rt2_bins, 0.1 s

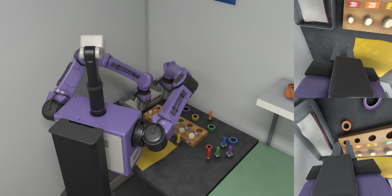R 634 -92 113, 10 18 -98, -47 -86 -21, 20. L 474 -3 114, 10 19 -98, -47 -86 -21, 20. Base. Camera -808 -591 1159, 75 32 -57, 38 -92 -2

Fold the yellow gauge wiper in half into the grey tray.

0 128 128 128 128 128 128 200 128 128 128 128 128 128 200 106 128 122
